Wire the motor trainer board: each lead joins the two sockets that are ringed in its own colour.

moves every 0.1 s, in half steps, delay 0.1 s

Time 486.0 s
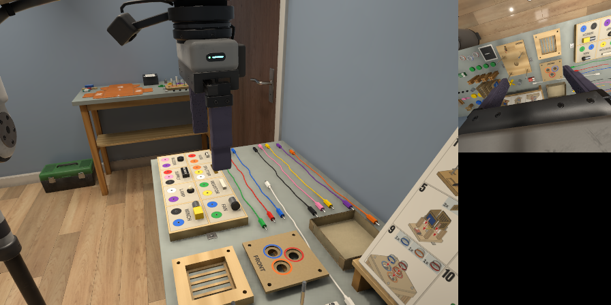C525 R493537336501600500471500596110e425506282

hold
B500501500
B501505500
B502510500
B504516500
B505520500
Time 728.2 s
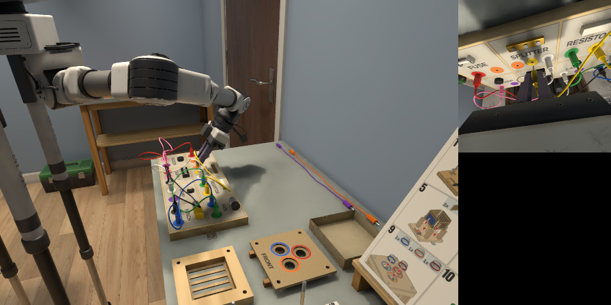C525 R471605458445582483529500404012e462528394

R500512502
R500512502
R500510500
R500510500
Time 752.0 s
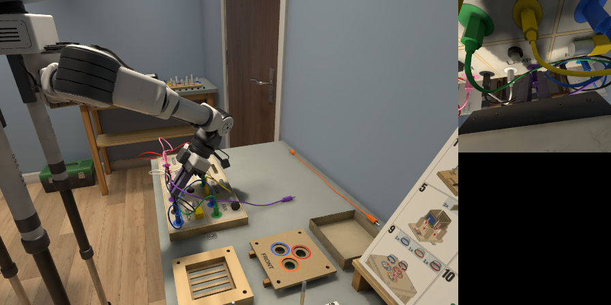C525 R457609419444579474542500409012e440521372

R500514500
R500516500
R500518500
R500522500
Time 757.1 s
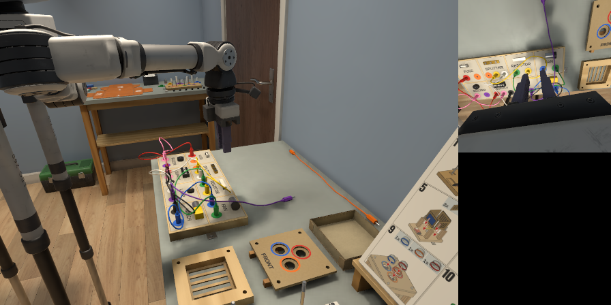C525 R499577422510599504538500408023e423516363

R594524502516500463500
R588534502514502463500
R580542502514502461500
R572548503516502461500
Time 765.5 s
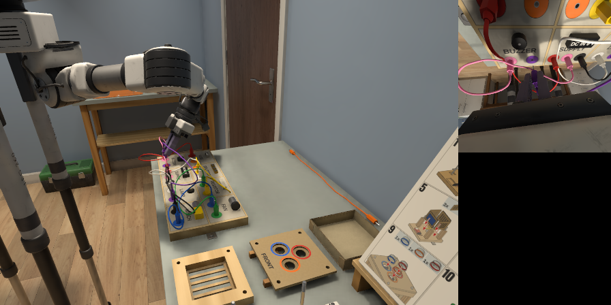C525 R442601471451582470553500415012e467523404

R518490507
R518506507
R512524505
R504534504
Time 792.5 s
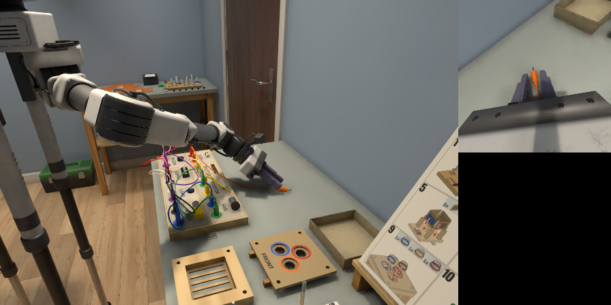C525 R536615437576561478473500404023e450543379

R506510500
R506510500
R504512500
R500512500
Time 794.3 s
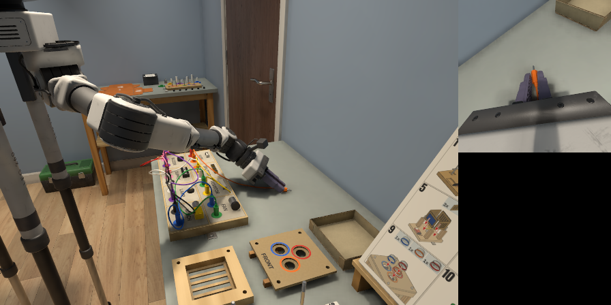C525 R537618436576561478473500404012e451545379

R500498500
R496484502502498504500
R490468504502496510500
R482456507505492520500
R476450509507490530500
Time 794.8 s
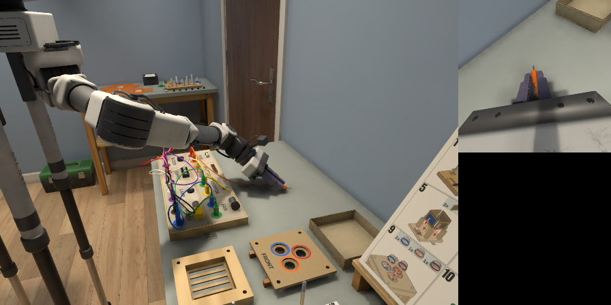C525 R536614437573565481475500403012e449539378

R466444512508488536500e488418493
R459442516506486536500
R451438520506486536500
R443436525506486538500
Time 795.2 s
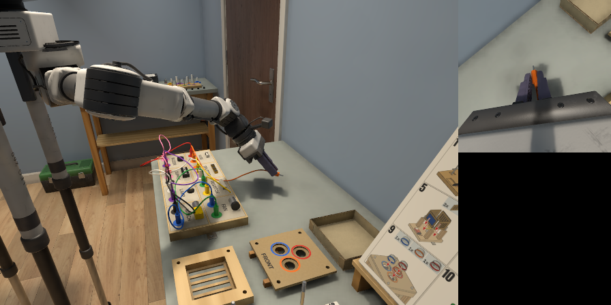C525 R529602440557581490484500401012e446523376

R437434527506486538500
R431434529504488538500
R427436529502488538500
R425438531502486538500
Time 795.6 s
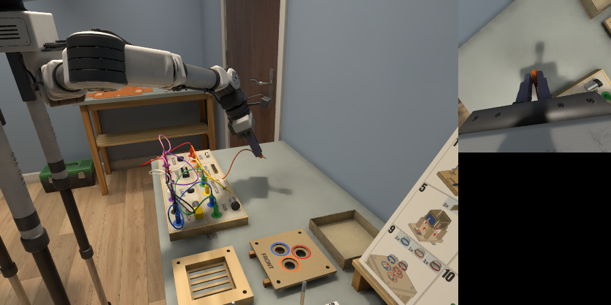C525 R515589446535594498493500400012e443512377

R423442532502486538500
R421444532500488538500
R421452532498488538500
R423462532498488536500e519506515
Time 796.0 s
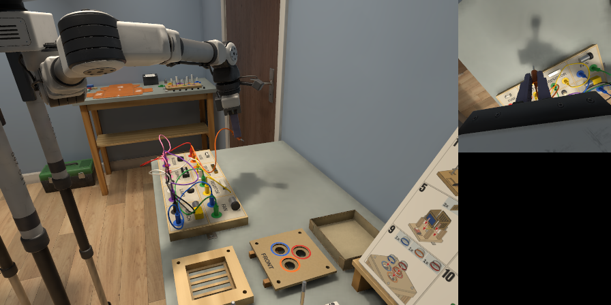C525 R499577453510599500503500400012e443507379

R427474531498486536500e529532513
R431484529496486538500e533532517
R437496527494486538500
R441508525494488536500
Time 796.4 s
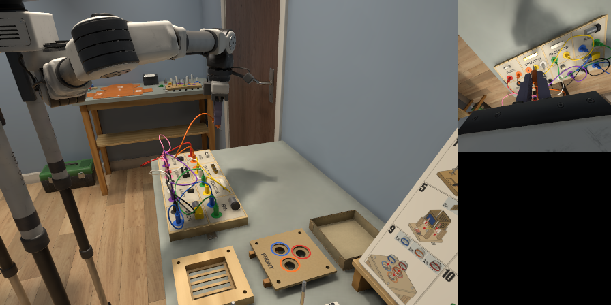C525 R484571459484599498513500401012e449511383

R447522522494488536500e534510534
R453536518494486536500e536516536
R463550516492486536500
R469564513492488534500
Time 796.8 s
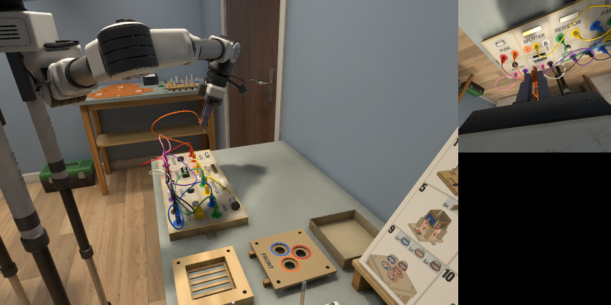C525 R474577464460591491522500402012e457515391

R476580511493490526500
R480592509495492518500
R488586505496496510500
R494574502
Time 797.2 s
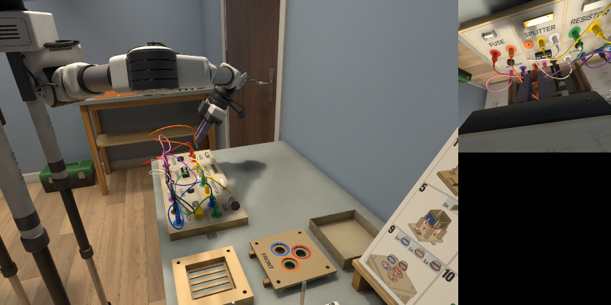C525 R469594466445582484529500404012e463527397

R498552500
R498534502
R500520500
hold
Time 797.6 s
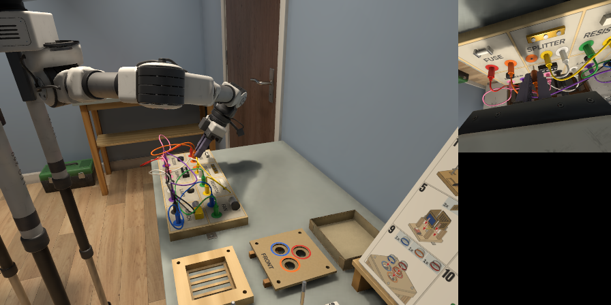C525 R469604466445582484528500404012e464532398

R502504500
hold
hold
hold
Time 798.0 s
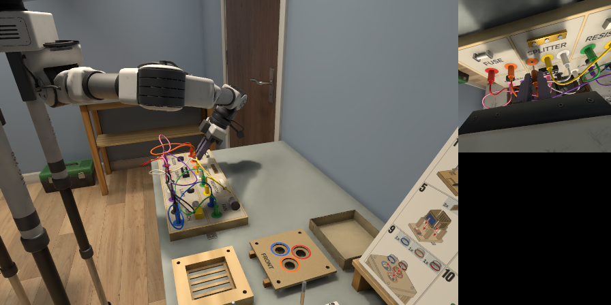C525 R469605466445582484528500404012e464532398

hold
hold
hold
hold
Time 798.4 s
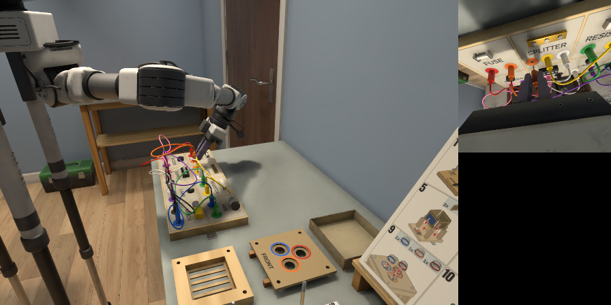C525 R469605466445582484528500404012e464532398

R498500500
R498504502
R498508502
R498512500
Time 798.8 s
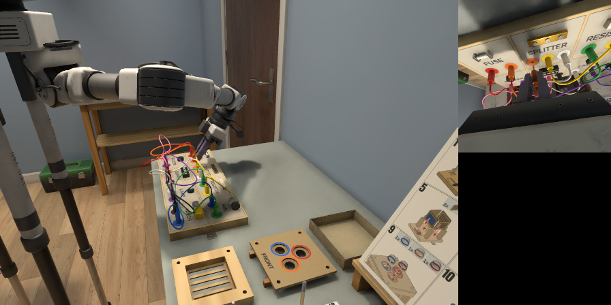C525 R469605466445582484528500404012e464532398

R498512500
R500512500
R500512500
R500512500
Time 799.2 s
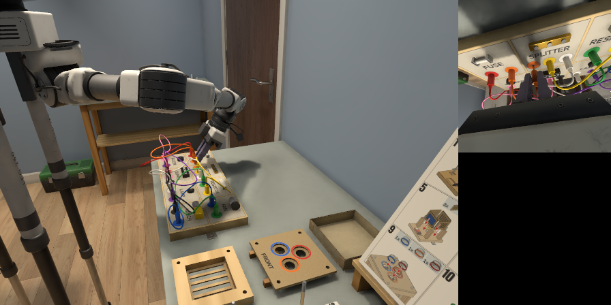C525 R469608466445582484528500404012e465534398

R500512500
R500514500
R500516500
R498518500
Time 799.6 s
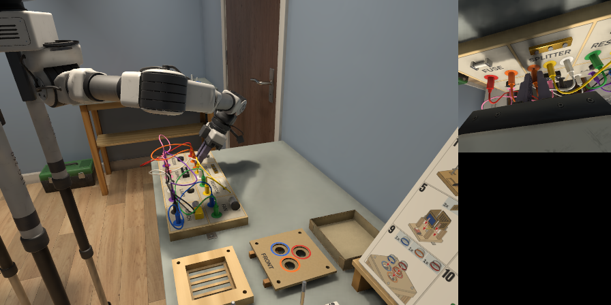C525 R469609466444581483528500404012e465534399

R498520500
R498524500
R498528500
R498530500
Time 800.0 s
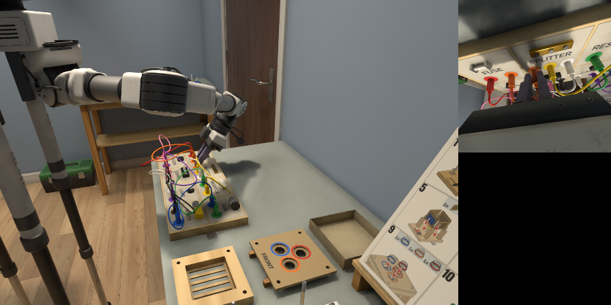C525 R469611466444581483528500404012e465536399

R498528500
R500500500500500500500
R500500500500500498500
hold
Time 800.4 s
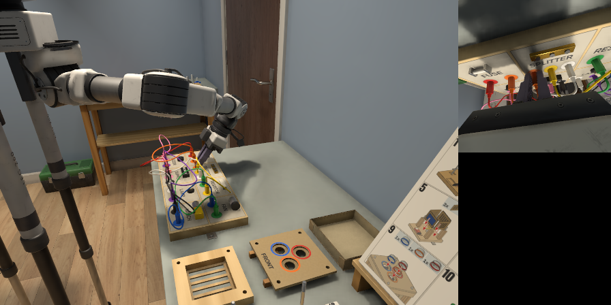C525 R469612466444581483529500404012e465536399

hold
hold
hold
R498502500502500498500
hold
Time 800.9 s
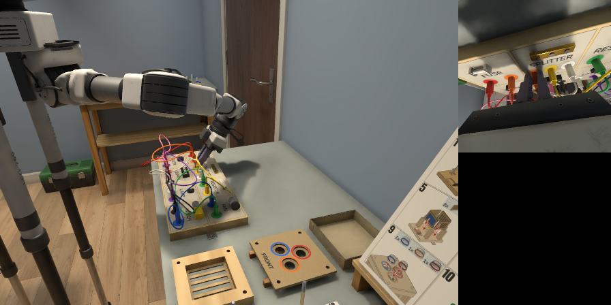C525 R469612466444581483529500404012e465536399

hold
R498502500500500500512
hold
hold
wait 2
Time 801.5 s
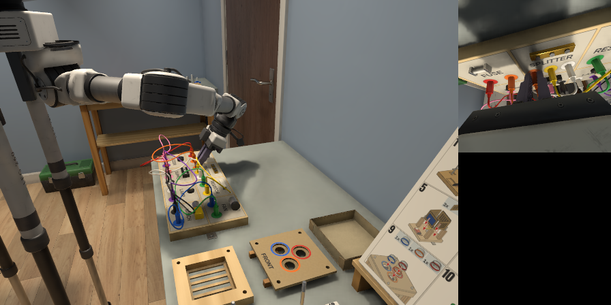C525 R469612466445582484529500404022e465536399

R500502500
R502498500
R510482504
R520462507
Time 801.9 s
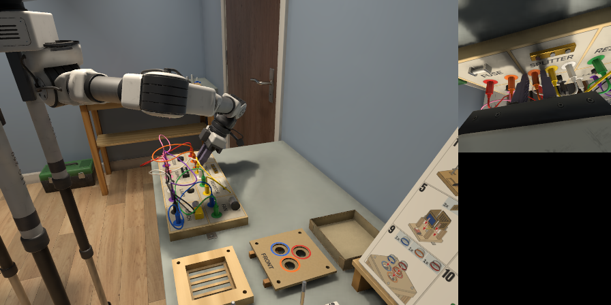C525 R469611466445582484529500404024e465535399

R535440510
R545428512
R553424516
R557426517e512450538
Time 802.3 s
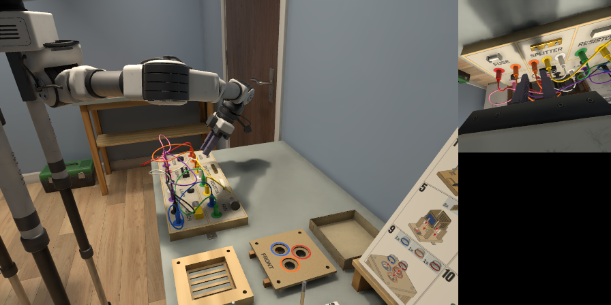C525 R478597469445582484529500404024e467528402

R559426517502500494500e508436538
R561428517503500486500e501440528
R561428517505500480500
R559430517507500476500
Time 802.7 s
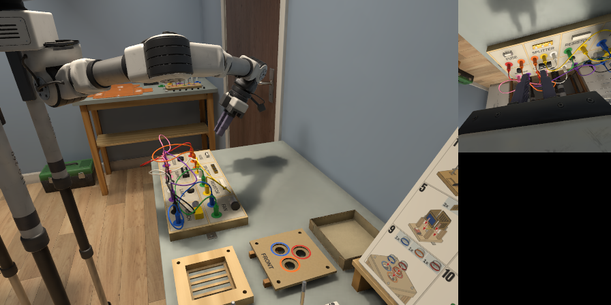C525 R490582473452587486529500404024e467517409

R547438514507500476500
R530448509507500480500
R516464503503500488500
R506476502502500494500
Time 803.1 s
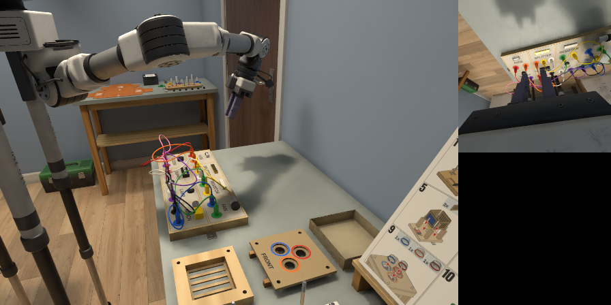C525 R497570475465593489529500404024e465509409

hold
R500496500
hold
hold
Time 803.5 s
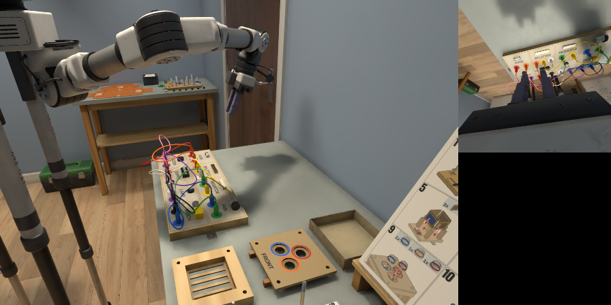C525 R498569475465593490529500404024e465509408

hold
hold
hold
hold
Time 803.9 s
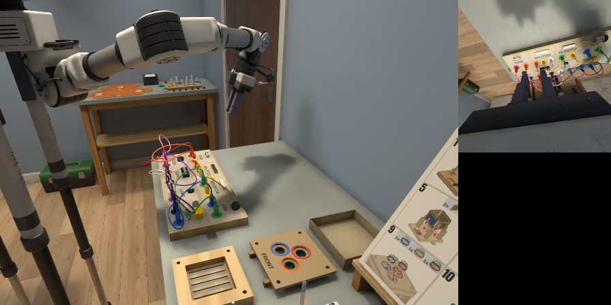C525 R498569475465593490529500404024e465509408

hold
hold
hold
hold
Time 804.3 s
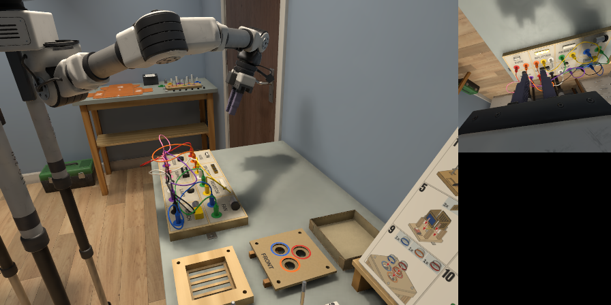C525 R498569475465593490529500404024e465509408

done
